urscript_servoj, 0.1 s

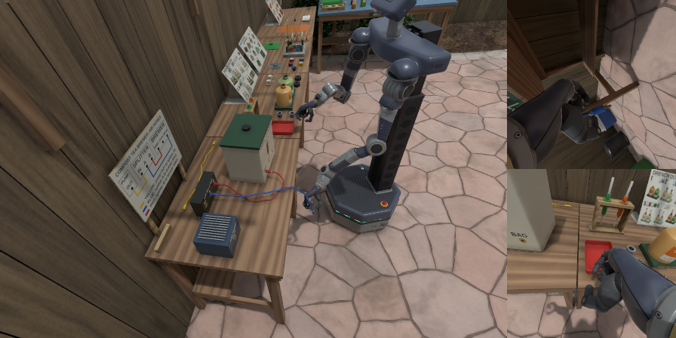R joints 30 14 -72 118 -21 -94 87, 441 -65 909, 29 33 -90, 76 -65 0, 15, tips 17 26 107, 17 68 108, 6 44 74, -10 40 66, -22 39 60. L joints 21 17 -45 33 -71 -40 41, 490 338 575, 9 84 -54, -95 23 20, 14, tips 17 -26 106, 18 -68 107, 6 -43 74, -10 -40 66, -22 -39 60. Torso joints 588. Base. Camera 777 1213 1868, 1 -71 -71, -98 13 -14
servoj([0.5309, 0.2503, -1.2553, 2.0578, -0.3707, -1.6447, 1.5167]) # right
rq_move(216) # right
set_thumb([0.017, 0.026, 0.107]) # right
set_index([0.017, 0.068, 0.108]) # right
set_middle([0.006, 0.044, 0.074]) # right
set_ring([-0.010, 0.040, 0.066]) # right
set_little([-0.022, 0.039, 0.060]) # right
servoj([0.3620, 0.2912, -0.7803, 0.5779, -1.2313, -0.7058, 0.7210]) # left
rq_move(217) # left
set_thumb([0.017, -0.026, 0.106]) # left
set_index([0.018, -0.068, 0.107]) # left
set_middle([0.006, -0.043, 0.074]) # left
set_ring([-0.010, -0.040, 0.066]) # left
set_little([-0.022, -0.039, 0.060]) # left
set_torso([0.588])
set_base([0.000, 0.000, 0.0000])

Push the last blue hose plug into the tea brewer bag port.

rq_move(215) # right
set_thumb([0.018, 0.026, 0.107]) # right
set_little([-0.021, 0.039, 0.060]) # right
servoj([0.3818, 0.3040, -0.7834, 0.5572, -1.2546, -0.6857, 0.7437]) # left
set_thumb([0.017, -0.026, 0.107]) # left
